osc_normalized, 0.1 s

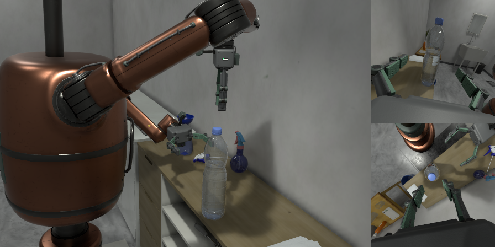R 514 -94 440, 0 0 -100, 37 93 0, 60. L 498 54 216, 5 -100 -7, -100 -4 -8, 138. Camera -90 -1162 755, 39 87 -31, 92 -40 2

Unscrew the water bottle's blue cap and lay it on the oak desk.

[-0.006, -0.002, -0.023, -0.001, -0.001, -0.262, 0.14, 0.004, -0.017, -0.015, -0.020, 0.016, 0.004, -1.00]
